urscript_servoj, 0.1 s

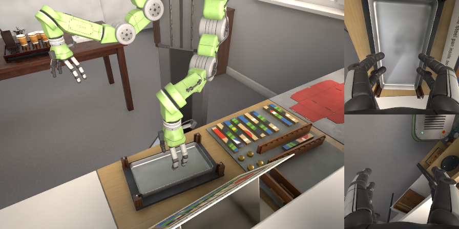R joints 35 -41 89 69 108 162 -17, 349 -386 234, 0 0 -100, 0 100 0, 126, tips 18 -74 147, 18 74 147, -18 74 147, -18 -74 147. L joints 0 -5 38 72 133 131 1, 494 196 89, 1 0 -100, 66 75 0, 73, tips 18 44 147, 18 -45 147, -18 -45 147, -18 45 146. Torso joints 743. Base. Camera 1004 441 721, -71 -34 -61, -41 91 -3
servoj([0.6150, -0.7136, 1.5597, 1.2043, 1.8826, 2.8231, -0.3033]) # right
rq_move(0) # right
set_thumb([0.018, -0.074, 0.147]) # right
set_index([0.018, 0.074, 0.147]) # right
set_middle([-0.018, 0.074, 0.147]) # right
set_ring([-0.018, -0.074, 0.147]) # right
servoj([-0.0024, -0.0915, 0.6642, 1.2495, 2.3138, 2.2829, 0.0259]) # left
rq_move(107) # left
set_thumb([0.018, 0.044, 0.147]) # left
set_index([0.018, -0.045, 0.147]) # left
set_middle([-0.018, -0.045, 0.147]) # left
set_ring([-0.018, 0.045, 0.146]) # left
set_torso([0.743])
set_base([0.000, 0.000, 0.0000])

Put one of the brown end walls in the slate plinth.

servoj([0.0633, -0.1416, 0.7127, 1.2830, 2.2661, 2.3555, 0.0162]) # left
rq_move(132) # left
set_thumb([0.018, 0.042, 0.147]) # left
set_index([0.018, -0.033, 0.147]) # left
set_middle([-0.018, -0.033, 0.147]) # left
set_ring([-0.018, 0.033, 0.146]) # left
set_base([0.000, 0.000, -0.0001])
